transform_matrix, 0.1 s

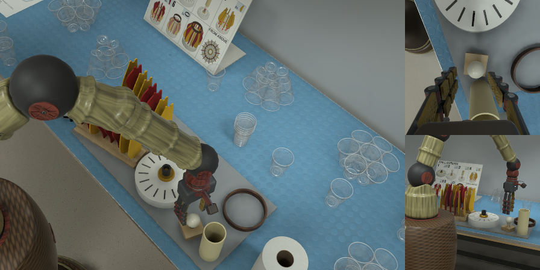R 590 -156 977, -1 0 -100, 100 9 -1, 58. Base. Camera 293 -598 2096, 32 49 -81, 90 -44 9
matrix: -0.085 0.996 -0.008 0.590 0.996 0.085 0.004 -0.156 0.005 -0.008 -1.000 0.977; gripper: 0.058
base: 0.000 0.000 0.000

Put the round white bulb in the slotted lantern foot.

matrix: -0.085 0.996 -0.008 0.595 0.996 0.085 0.004 -0.158 0.005 -0.007 -1.000 0.966
